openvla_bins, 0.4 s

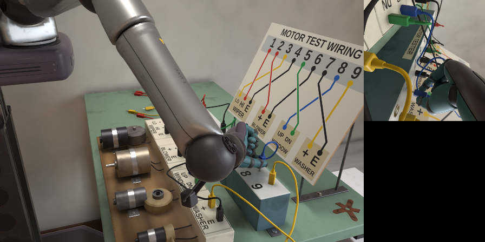R 165 84 695, 79 35 50, -31 -49 82, 1, tips 13 34 125, 16 57 127, 6 44 73, -10 41 65, -21 39 58. Base. Camera 489, 0 -90 -43

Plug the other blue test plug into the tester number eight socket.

127 128 128 128 128 128 0 128 128 128 128 128 128 128 128 128 128 128 128 128 128 128 128 128 128
